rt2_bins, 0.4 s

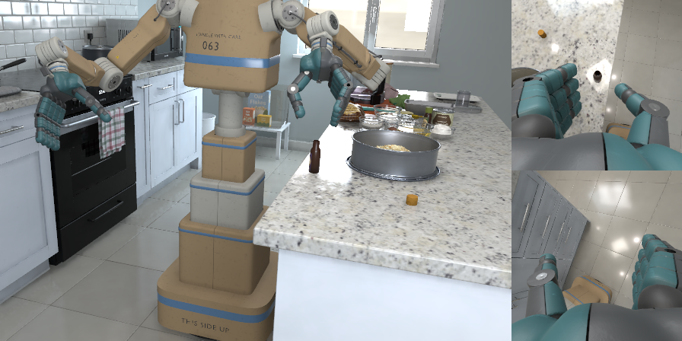R 647 -262 965, 37 53 -76, 35 -84 -41, 156, tips 0 -96 181, 43 93 184, 14 93 184, -14 93 184, -43 93 184. L 563 440 1070, 59 12 -80, 19 -98 -1, 70, tips 0 49 180, 43 -46 184, 14 -46 184, -14 -46 184, -43 -46 184. Camera 1873 639 1324, -92 -26 -31, -28 96 4

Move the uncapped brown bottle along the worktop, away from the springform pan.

0 128 128 108 128 128 128 0 128 128 128 128 128 128 128 128 128 128 128 128 128 128 128 128 128 108 128 128 128 140 128 128 128 128 128 128 128 128 128 128 128 128 128 128 128
